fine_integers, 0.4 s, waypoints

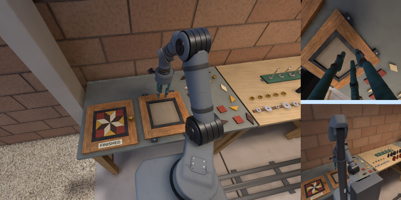R 566 -15 93, 0 0 -100, 100 1 0, 38. Base. Head -10 52. Camera 14 157 768, 61 -11 -79, -17 -99 0
56554,-1531,9334,22103,22282,60,3787,0,0,0,-1730,9080

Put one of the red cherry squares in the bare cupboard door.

56540,-1606,9321,22124,22291,56,3788,-16,-5324,1,-1754,9066
